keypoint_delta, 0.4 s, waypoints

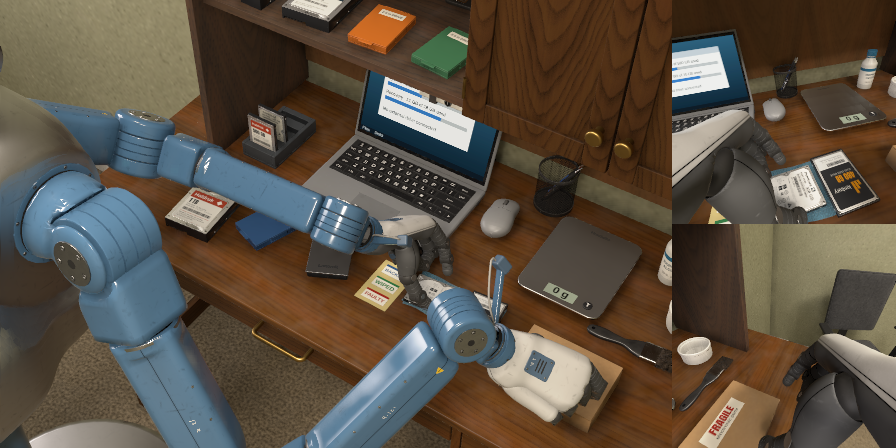R 323 1303 909, 24 88 41, 85 1 -52, 54, tips 21 15 177, 22 118 178, 9 62 105, -14 57 94, -30 56 85. L 150 1401 1193, 40 89 -23, -49 0 -87, 45, tips 21 -21 176, 21 -113 178, 9 -62 106, -14 -57 94, -31 -56 85. Camera 2204, -2 72 69, 100 3 0

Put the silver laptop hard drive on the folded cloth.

R500500500504500497496500502t500500500i500501500m500500500r500500499l500500499 L456452502501500503497500496t500500500i499500500m500500500r500500499l501500500
